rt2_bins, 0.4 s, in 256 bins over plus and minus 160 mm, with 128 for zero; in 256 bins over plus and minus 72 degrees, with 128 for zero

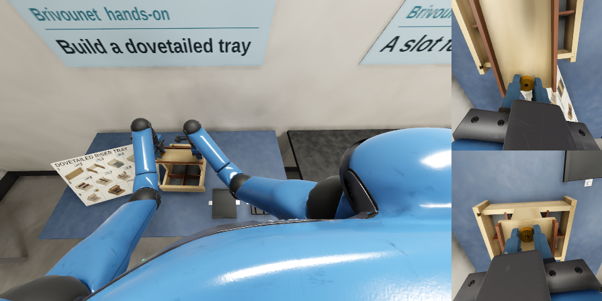R 548 -16 204, 1 0 -100, -98 21 -1, 26. L 620 188 207, 0 -1 -100, -79 61 0, 25. Base. Camera 96 -22 921, 51 -17 -84, -31 -95 0

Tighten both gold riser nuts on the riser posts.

0 128 128 128 127 128 113 255 128 128 128 128 128 114 254 128 128 128
